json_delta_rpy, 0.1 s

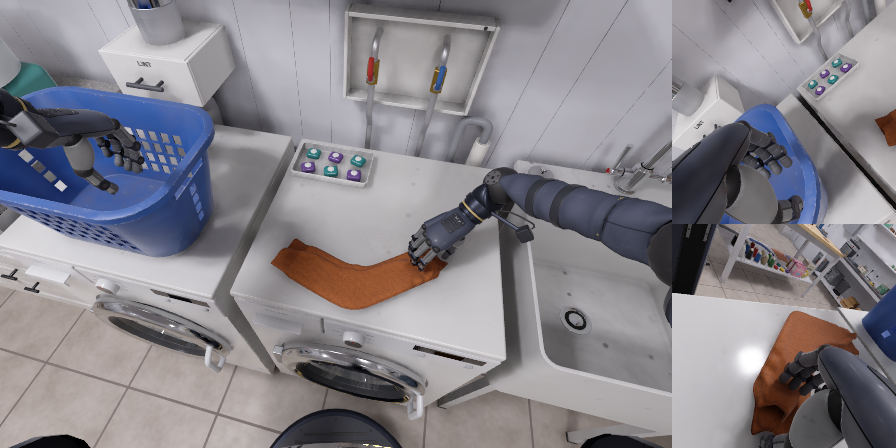R 499 -227 107, -4 8 -100, -42 90 9, 57, tips 15 11 124, 21 83 125, 4 82 125, -12 83 122, -27 85 109. L 479 331 407, 0 0 -100, -94 34 0, 32, tips 15 -23 124, 21 -70 125, 4 -70 125, -12 -71 122, -27 -73 109. Base. Head 0 54. Camera 123 0 767, 59 0 -81, 0 -100 0

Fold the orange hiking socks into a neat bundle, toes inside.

{"right": {"position": {"x": -0.7, "y": 1.2, "z": 0.4}, "grip": 0.39, "little": {"little_x": 0.1, "little_y": -1.0, "little_z": 0.1}}}
